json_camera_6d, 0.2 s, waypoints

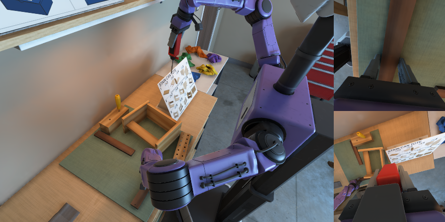R 34 -326 832, -30 57 77, 56 -54 62, 46. L -81 341 860, -9 71 70, -88 -39 28, 47. Base. Camera 874, 9 -71 -70
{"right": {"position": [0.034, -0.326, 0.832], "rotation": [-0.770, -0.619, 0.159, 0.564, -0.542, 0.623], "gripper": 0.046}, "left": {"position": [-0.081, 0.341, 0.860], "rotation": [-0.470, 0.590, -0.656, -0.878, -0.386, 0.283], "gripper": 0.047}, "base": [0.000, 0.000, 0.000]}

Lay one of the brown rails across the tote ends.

{"right": {"position": [0.035, -0.327, 0.831], "rotation": [-0.769, -0.619, 0.158, 0.564, -0.542, 0.623], "gripper": 0.036}, "left": {"position": [-0.080, 0.341, 0.860], "rotation": [-0.473, 0.589, -0.655, -0.877, -0.388, 0.284], "gripper": 0.000}, "base": [0.000, 0.000, 0.000]}
